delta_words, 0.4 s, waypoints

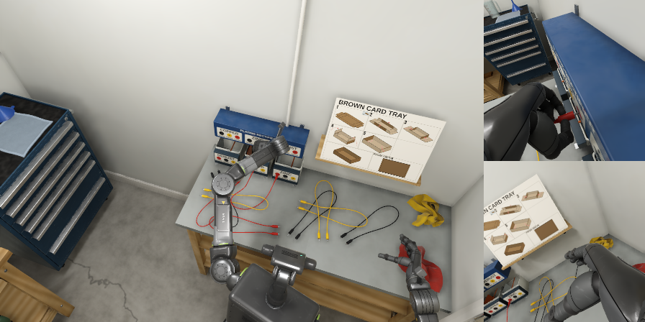R 535 1228 511, -53 42 73, 81 0 59, 96, tips 15 -12 123, 21 106 124, 4 106 125, -13 107 122, -28 104 102. L 95 1375 1074, 19 91 36, 95 -7 -32, 0, tips 18 -35 106, 19 -57 107, 6 -45 63, -10 -43 56, -22 -42 51. Base. Camera 1602, -1 81 59, 100 1 0

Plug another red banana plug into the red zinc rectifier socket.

R right 0t500500500 L right 3 away 6 close 1t504477485i505521485m500500500r500501500l500500501 B500500500
